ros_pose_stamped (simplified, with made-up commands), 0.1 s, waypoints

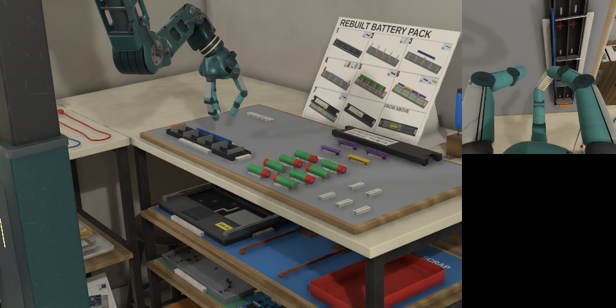R 469 194 92, 3 7 -100, -78 62 2, 35, tips 0 -29 152, 21 12 155, -21 12 155. Base. Camera -549 -1343 594, 53 79 -32, 81 -58 -6
pose: {position: {x: 0.4695, y: 0.1943, z: 0.0921}, orientation: {x: -0.434, y: 0.900, z: 0.025, w: 0.030}}
gripper: {position: 0.0353}
thumb: {thumb_x: 0.0000, thumb_y: -0.0295, thumb_z: 0.1523}
index: {index_x: 0.0207, index_y: 0.0119, index_z: 0.1552}
middle: {middle_x: -0.0212, middle_y: 0.0122, middle_z: 0.1555}
base: {forward: 0.0000, left: 0.0000, turn_left: 0.000}

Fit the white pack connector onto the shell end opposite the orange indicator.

pose: {position: {x: 0.4390, y: 0.1038, z: 0.0910}, orientation: {x: -0.202, y: 0.976, z: 0.059, w: 0.048}}
gripper: {position: 0.0324}
thumb: {thumb_x: 0.0000, thumb_y: -0.0296, thumb_z: 0.1523}
index: {index_x: 0.0184, index_y: 0.0114, index_z: 0.1541}
middle: {middle_x: -0.0187, middle_y: 0.0115, middle_z: 0.1544}
